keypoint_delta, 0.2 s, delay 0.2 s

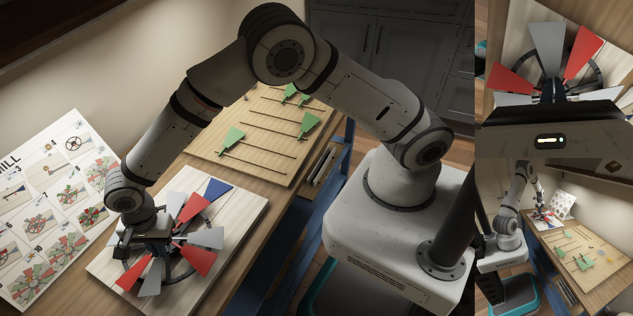R -271 674 402, 0 100 -1, -100 0 8, 5. Base. Camera 744, -9 70 71, 99 13 0

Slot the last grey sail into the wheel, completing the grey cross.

R499504502496500500506500499 B500500500
